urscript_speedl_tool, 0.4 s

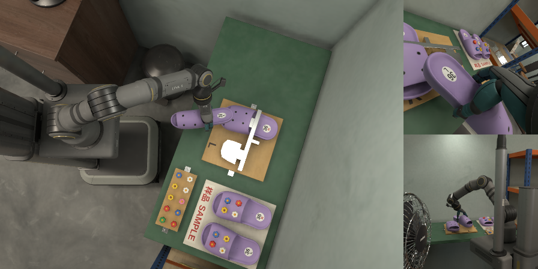R 25 1105 235, 1 100 2, 11 2 -99, 58, tips 13 2 105, 18 72 106, 4 73 106. Base. Camera 1236, 0 99 15, 100 0 0

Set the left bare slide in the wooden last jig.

speedl(in_tool([-0.095, 0.122, 0.087, 0.04, -0.12, 0.85]), a=5)
rq_move(117)
set_thumb([0.000, 0.000, 0.000])
set_index([0.000, 0.000, 0.000])
set_middle([0.000, 0.000, 0.000])
set_base([0.000, 0.000, 0.000])
